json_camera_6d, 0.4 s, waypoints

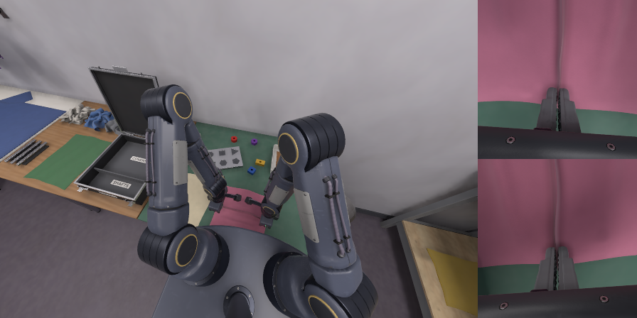R 119 276 738, 0 58 81, 29 -78 56, 3. L -89 226 774, 0 58 81, -29 78 -56, 2. Base. Head 14 54. Camera 1576, 0 -58 -81
{"right": {"position": [0.119, 0.276, 0.738], "rotation": [-0.957, -0.237, 0.167, 0.290, -0.777, 0.559], "gripper": 0.003}, "left": {"position": [-0.089, 0.226, 0.774], "rotation": [0.958, 0.235, -0.165, -0.287, 0.780, -0.556], "gripper": 0.002}, "base": [0.000, 0.000, 0.000], "head": [0.243, 0.948]}

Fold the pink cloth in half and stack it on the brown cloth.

{"right": {"position": [0.120, 0.257, 0.709], "rotation": [-0.957, -0.237, 0.167, 0.290, -0.777, 0.559], "gripper": 0.004}, "left": {"position": [-0.090, 0.205, 0.746], "rotation": [0.960, 0.229, -0.161, -0.280, 0.781, -0.558], "gripper": 0.000}, "base": [0.000, 0.000, 0.000], "head": [0.244, 0.946]}
